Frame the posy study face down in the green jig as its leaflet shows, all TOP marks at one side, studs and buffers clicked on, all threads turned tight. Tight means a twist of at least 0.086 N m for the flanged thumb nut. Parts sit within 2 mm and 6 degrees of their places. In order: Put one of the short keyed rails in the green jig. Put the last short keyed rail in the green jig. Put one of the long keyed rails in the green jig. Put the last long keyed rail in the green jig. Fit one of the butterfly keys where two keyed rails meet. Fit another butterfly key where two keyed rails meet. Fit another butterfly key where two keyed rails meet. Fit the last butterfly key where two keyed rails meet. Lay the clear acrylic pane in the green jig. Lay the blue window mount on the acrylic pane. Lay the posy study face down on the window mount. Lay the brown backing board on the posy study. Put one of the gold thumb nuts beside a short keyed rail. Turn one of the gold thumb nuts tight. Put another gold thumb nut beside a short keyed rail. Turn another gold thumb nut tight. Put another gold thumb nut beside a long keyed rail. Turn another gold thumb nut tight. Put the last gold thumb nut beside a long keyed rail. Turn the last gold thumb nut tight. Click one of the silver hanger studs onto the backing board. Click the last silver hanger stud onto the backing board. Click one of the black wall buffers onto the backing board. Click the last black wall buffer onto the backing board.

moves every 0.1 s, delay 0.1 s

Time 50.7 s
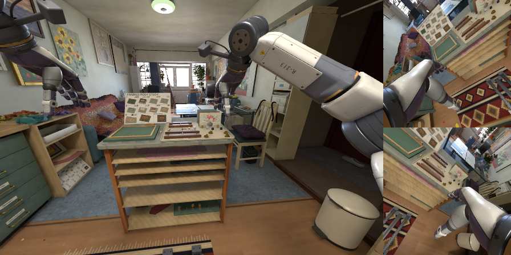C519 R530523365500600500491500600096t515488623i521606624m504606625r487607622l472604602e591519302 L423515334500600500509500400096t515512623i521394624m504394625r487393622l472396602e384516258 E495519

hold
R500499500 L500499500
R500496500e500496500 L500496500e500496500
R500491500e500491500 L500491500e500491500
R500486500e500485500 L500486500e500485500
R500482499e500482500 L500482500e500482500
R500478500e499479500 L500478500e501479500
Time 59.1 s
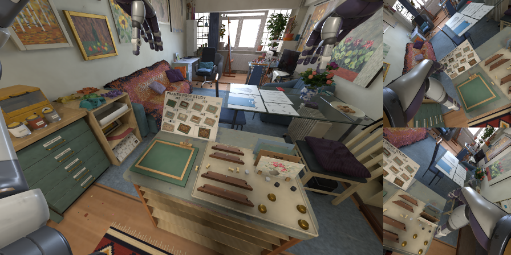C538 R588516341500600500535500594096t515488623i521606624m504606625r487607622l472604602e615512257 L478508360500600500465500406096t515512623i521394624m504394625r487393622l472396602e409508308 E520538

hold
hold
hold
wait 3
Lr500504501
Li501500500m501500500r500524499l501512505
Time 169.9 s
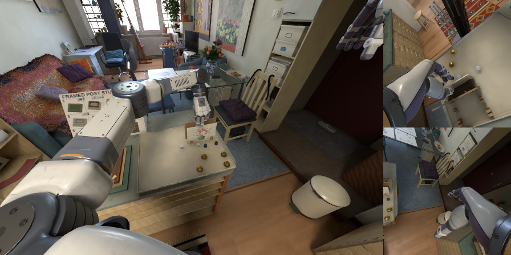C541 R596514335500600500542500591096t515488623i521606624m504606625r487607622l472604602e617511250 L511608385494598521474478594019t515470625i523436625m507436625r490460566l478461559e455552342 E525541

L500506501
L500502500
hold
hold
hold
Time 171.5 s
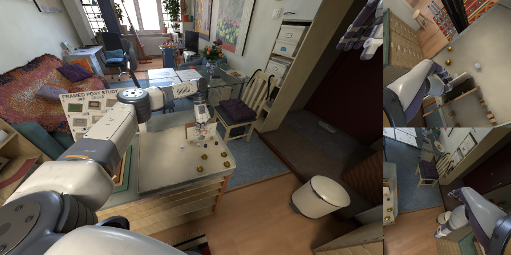C541 R596514335500600500542500591096t515488623i521606624m504606625r487607622l472604602e617511249 L511618385494598521474478594002t515461625i524444625m507445626r490460566l478461559e456557342 E525541

Lt501490497i499503499m499504498
Lt503476490i498508496m499510494r500499498l501500498
Lt504464483i497514493m499516492r500500497
Lt505463480i496517491m498517490r500500497l501499497
Lr500500497
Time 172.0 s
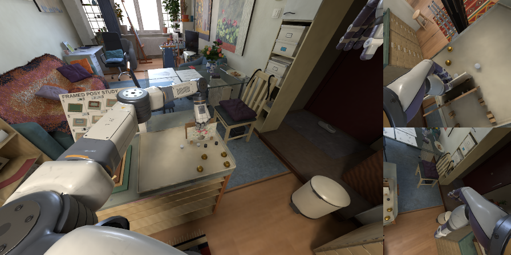C541 R596514335500600500542500591096t515488623i521606624m504606625r487607622l472604602e617511249 L511618385494598521474478594000t515459625i524446625m506446625r490459564l479461558e456557342 E525541

Li495516492r500500497l501500498
L500498500r500500497l500500498
L500493500r500500497l500500498
L500485498
L500476494r500499497l500499498e493485500
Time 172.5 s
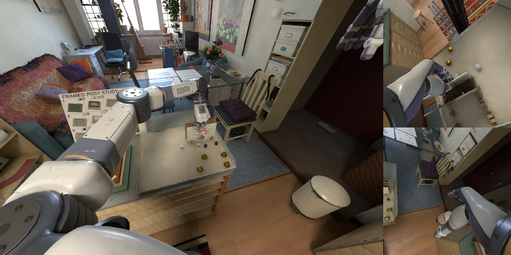C541 R596514335500600500542500591096t515488623i521606624m504606625r487607622l472604602e617511249 L511617385494598521473479594000t516459625i527447625m507447625r490460560l479460554e456557342 E525541

L494473488e483482500
L484476481
L466483478r499499499l500499498
L449488479
L437494479
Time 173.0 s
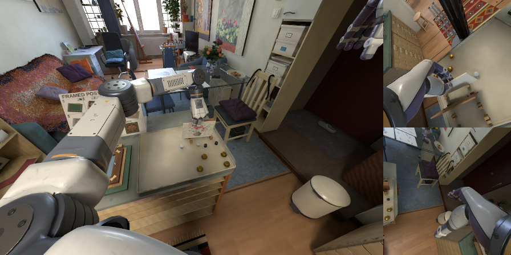C541 R596514335500600500542500591096t515488623i521606624m504606625r487607622l472604602e617510249 L507606379494598521474478594000t516459624i527448625m508446625r490459557l479459552e443550342 E525541

L433496480500499500500r500499499e434498479
L436497482500495500500e439497475
L444497484501489501500
L454499486501481502500
L463500488502474503500t505464480i493516492r500499500
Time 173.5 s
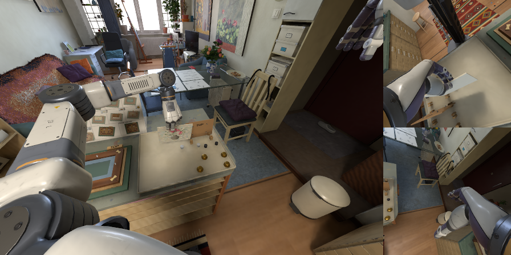C541 R596515335500600500542500591096t515488623i521606624m504606625r487607622l472604602e617511249 L474603368492597522467477591000t516459624i527448625m508446625r490458556l478458551e412550331 E525541

L469501490503470503500
L471500491504468503500
L471500491504467503500
L472500491503467504500
L472501491502468504500
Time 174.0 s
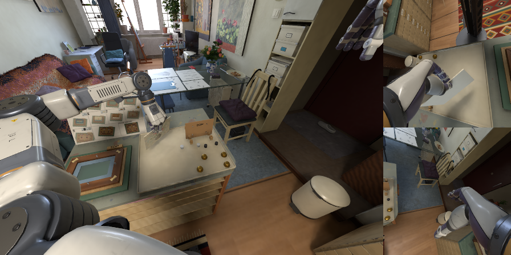C541 R596515335500600500542500591096t515488623i521606624m504606625r487607622l472604602e617511249 L456603363476595520427469562000t515458624i518446625m506447625r490457556l478458551e394552317 E525541

L472501492502468504500
L472501492501468505500t504465481m498515492
L471501492501467505500
L471501492501467505500
L471500492500468505500
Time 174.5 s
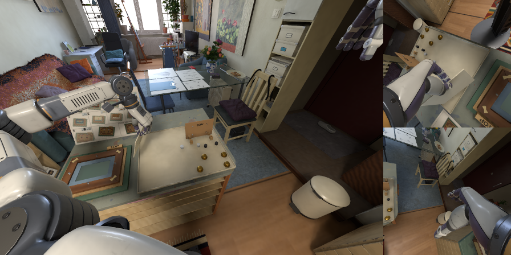C541 R596515335500600500542500591096t515488623i521606624m504606625r487607622l472604602e617511249 L441604358462592504408461511000t515458624i518446625m507447625r490457556l478458551e383554303 E525541

L471501492499468505500
L470501493499467505500
L470501493498467505500t503465481m498516491
L470501493497468505500
Re500500500 L470501493497468504500e493507483
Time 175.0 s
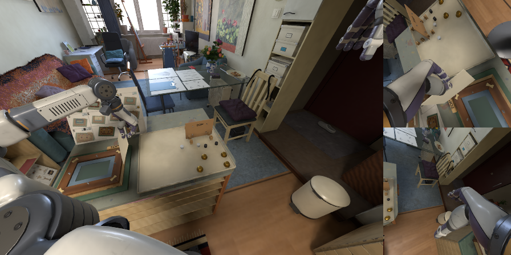C541 R596515335500600500542500591096t515488623i521606624m504606625r487607622l472604602e617511249 L426604353459589478421454460000t515458624i518446625m506447625r490457556l478458551e376556292 E525541

L469501493497468504500t503466481i502519491m500515491
L469500493497468504500
L468501492496468504500
L467501492495467503500t501465481i496514494m498517490
L468501492495468502500i495511495m497518489
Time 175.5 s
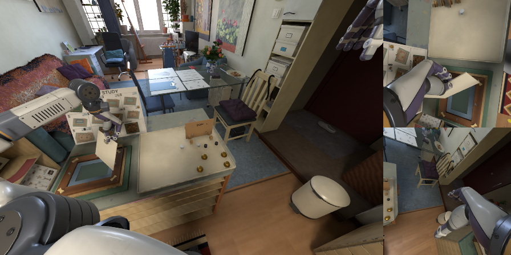C541 R596515335500600500542500591096t515488623i521606624m504606625r487607622l472604602e617511249 L410605348474584453458446427000t515458624i526448624m508446626r490457556l478458551e373558283 E525541

L468501492495468501500
L467501492495468501500t502466481i496514493
L469502492495470501500e497504486
L472505492496473501500e498506489
L479510494497479501500i495513494
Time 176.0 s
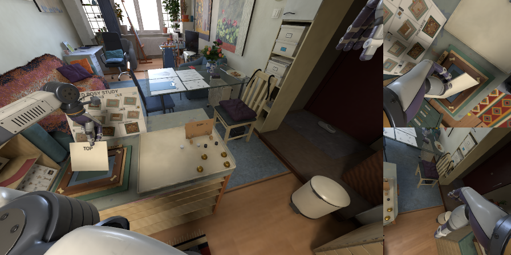C541 R596515335500600500542500591096t515488623i521606624m504606625r487607622l472604602e617511249 L395605343504579439503438421000t514458624i525447625m507446626r490457556l478458551e371559275 E525541

L487515496498487501500
L493517498498493500500
L498514499
L500508500500500500500t503466481i497515493m498519489
hold
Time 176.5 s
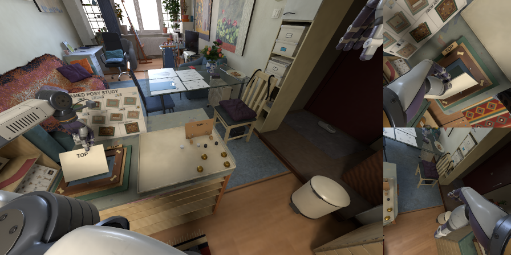C541 R596515335500600500542500591096t515488623i521606624m504606625r487607622l472604602e617511249 L389612341518576438521435427000t514458624i523447625m506446626r490457556l478458551e371560272 E525541

hold
L500500500
hold
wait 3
L500503500500499501500
L500507501
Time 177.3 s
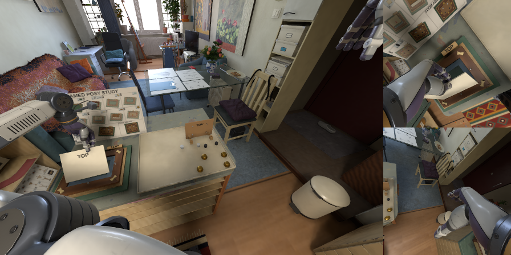C541 R596515335500600500542500591096t515488623i521606624m504606625r487607622l472604602e617511249 L389612341518577438521436426000t514458624i522447625m506446626r490457556l478458551e371560272 E525541

L500509501499498501500
L500509501
L500508500
L499506500
L498503499
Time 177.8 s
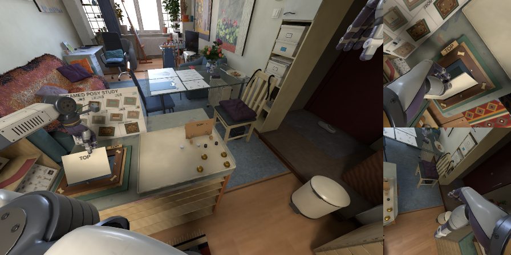C541 R596515335500600500542500591096t515488623i521606624m504606625r487607622l472604602e617511249 L389616342518576438523435427000t514458624i522447625m506446626r490457556l478458551e371560273 E525541

L497501499
L497501499
L499501500500500501500t504466482
L502503500500500503500
L505504500499500505500
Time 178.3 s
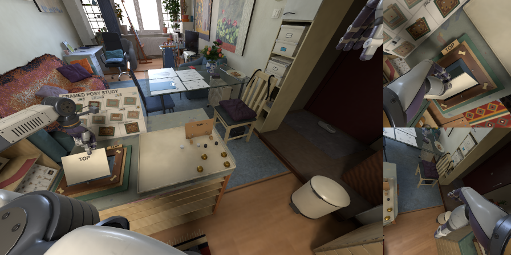C541 R596515335500600500542500591096t515488623i521606624m504606625r487607622l472604602e617511249 L388618341518576438523435427000t514458624i522447625m506446626r490457556l478458551e371559272 E525541

L505504498
L504503497
L502502496
L501501497
hold
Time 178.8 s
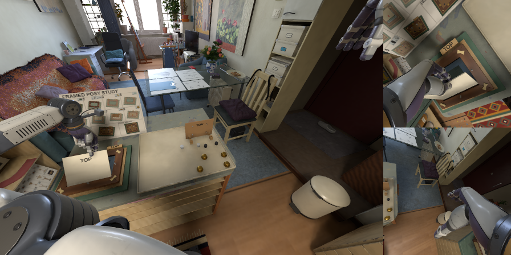C541 R596515335500600500542500591096t515488623i521606624m504606625r487607622l472604602e617511249 L389619341514577437526436428000t514458624i522447625m507446626r490457556l478458551e370559272 E525541

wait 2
Lt502482493i499508497m499510495
Lt501500500i500501500m500501500
Lt500502500i500498500m500498500
Lt500504500i500496500m500496500
Lt500508499i500491500m500492499r500501502l500501501
